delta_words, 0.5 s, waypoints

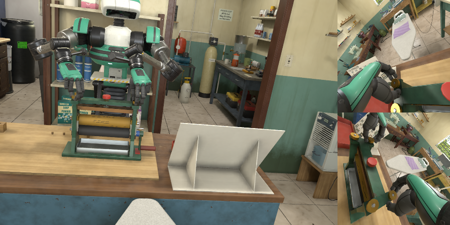R -348 353 1151, -2 100 -1, 72 1 -69, 32, tips 16 23 124, 23 71 125, 6 70 124, -9 40 59, -22 39 54. L -98 351 1181, 1 100 0, -47 0 88, 32, tips 16 -24 124, 24 -70 125, 6 -71 125, -10 -41 58, -22 -40 53. Base. Camera 630, 4 31 95, 99 -12 0

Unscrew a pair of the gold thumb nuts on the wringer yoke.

R right 3 up 2 near 1 tipnear 1 cw 65 tipright 1 close 6t499503500i501496501m500498500r499501507l501500506 L right 1 cw 65 close 4t499498500i500502500m500503500r500500508l500501506 B500500500
